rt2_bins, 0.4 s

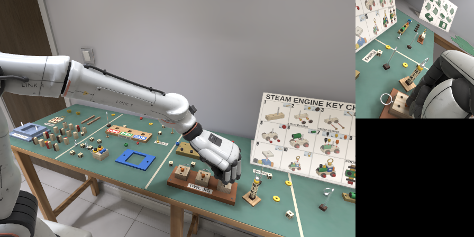R 375 -507 72, 7 -16 -98, -19 -97 15, 0, tips 30 63 114, 24 68 177, 9 61 106, -14 57 94, -32 55 85. Camera -124 -455 530, 87 19 -45, 23 -97 2

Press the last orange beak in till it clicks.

0 130 132 151 140 134 127 255 128 128 128 128 126 127 128 128 128 128 128 128 128 128 128
